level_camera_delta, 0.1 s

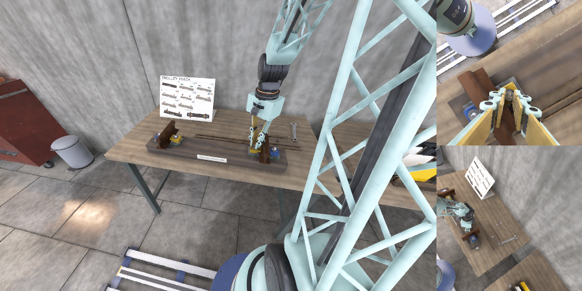R 187 470 550, 0 100 0, -64 0 77, 18. Base. Head -20 42. Camera 597, 0 66 75, 100 0 0

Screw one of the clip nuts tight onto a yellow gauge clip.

R500500500500542500490 B500500500
